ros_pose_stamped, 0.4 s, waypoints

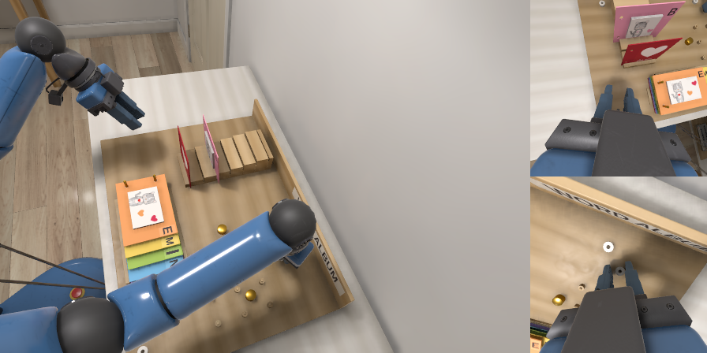R 658 -94 31, 17 10 -98, 50 -86 0, 25. L 415 282 124, 54 -20 -82, -34 -94 0, 24. Base. Camera 444 -284 692, 30 49 -82, 93 -34 14
right_pose: {position: {x: 0.6582, y: -0.0937, z: 0.0315}, orientation: {x: -0.961, y: -0.259, z: -0.098, w: 0.028}}
right_gripper: {position: 0.0249}
left_pose: {position: {x: 0.4149, y: 0.2819, z: 0.1238}, orientation: {x: 0.939, y: -0.165, z: 0.298, w: 0.053}}
left_gripper: {position: 0.0238}
base: {forward: 0.0000, left: 0.0000, turn_left: 0.000}

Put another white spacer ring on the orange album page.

right_pose: {position: {x: 0.6584, y: -0.0939, z: 0.0231}, orientation: {x: -0.960, y: -0.259, z: -0.099, w: 0.027}}
right_gripper: {position: 0.0000}
left_pose: {position: {x: 0.4149, y: 0.2821, z: 0.1243}, orientation: {x: 0.939, y: -0.165, z: 0.298, w: 0.053}}
base: {forward: 0.0004, left: -0.0002, turn_left: 0.000}
